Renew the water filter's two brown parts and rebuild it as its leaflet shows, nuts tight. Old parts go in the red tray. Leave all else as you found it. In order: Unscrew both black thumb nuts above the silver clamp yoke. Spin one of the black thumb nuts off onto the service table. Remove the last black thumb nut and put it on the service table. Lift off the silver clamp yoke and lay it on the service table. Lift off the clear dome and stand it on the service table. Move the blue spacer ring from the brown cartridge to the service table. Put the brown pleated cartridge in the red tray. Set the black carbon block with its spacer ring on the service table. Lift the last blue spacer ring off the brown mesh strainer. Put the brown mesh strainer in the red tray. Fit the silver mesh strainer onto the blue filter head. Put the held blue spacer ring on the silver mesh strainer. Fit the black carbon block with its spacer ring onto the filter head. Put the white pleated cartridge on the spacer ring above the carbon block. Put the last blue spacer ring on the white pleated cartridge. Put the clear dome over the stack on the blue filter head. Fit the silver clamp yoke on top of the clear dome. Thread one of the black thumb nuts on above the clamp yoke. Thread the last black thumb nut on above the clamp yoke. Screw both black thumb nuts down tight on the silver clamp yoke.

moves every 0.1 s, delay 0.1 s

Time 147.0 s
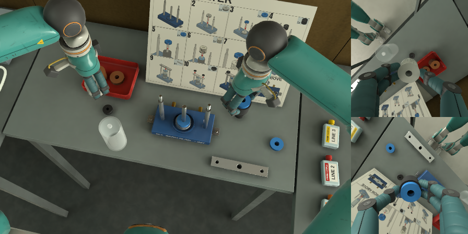C567 R541679335500600500416500446036t500473645i512526646m488526646e595635284 L454677346500600500446500584036t500527645i512473646m488474646e393615304

R448489505e462492523
R448498505e461496522
R456506504e466499518
R466508503e475500512
R480506502
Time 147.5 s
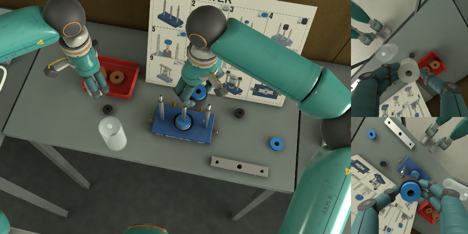C567 R515675338501600499416500446036t500473645i512526646m488526646e575632296 L454677346500600500446500584036t500527645i512473646m488474646e393615304

R491504501
hold
hold
R500500500
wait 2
R500507500i500493498
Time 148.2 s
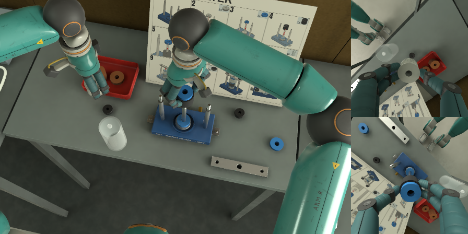C567 R509677338500600500416500446036t500473645i512526646m488526646e571632298 L454676346500600500446500584036t500527645i512473646m488474646e393615304

R501516500
R501528500
R500536500501500501500
R500541500
R500541500e504516503
